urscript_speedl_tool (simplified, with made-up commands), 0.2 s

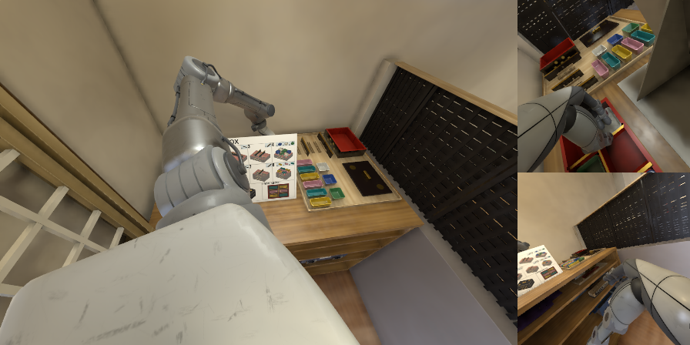R 152 640 -192, -37 52 77, 85 -14 50, 104, tips 9 -10 133, 25 112 135, 6 113 135, -11 113 131. L 33 631 712, -25 96 -10, -96 -26 -5, 13, tips 16 -36 134, 26 -65 135, 7 -65 135, -11 -43 72. Base. Head 64 48. Camera 695, 0 75 66, 100 0 0

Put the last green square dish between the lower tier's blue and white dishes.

right: speedl(in_tool([0.000, 0.000, 0.000, 0.00, 0.00, 0.00]), a=5)
right: rq_move(0)
right: set_thumb([0.000, 0.000, 0.000])
right: set_index([0.000, 0.000, 0.000])
right: set_middle([0.000, 0.000, 0.000])
right: set_ring([0.000, 0.000, 0.000])
left: speedl(in_tool([0.011, 0.025, -0.131, 0.01, 0.00, 0.01]), a=5)
left: rq_move(221)
left: set_thumb([0.000, 0.000, 0.000])
left: set_index([0.000, 0.000, 0.000])
left: set_middle([0.000, 0.000, 0.000])
left: set_ring([0.000, 0.000, 0.000])
set_base([0.000, 0.000, 0.00])
set_head([0.00, 0.00])
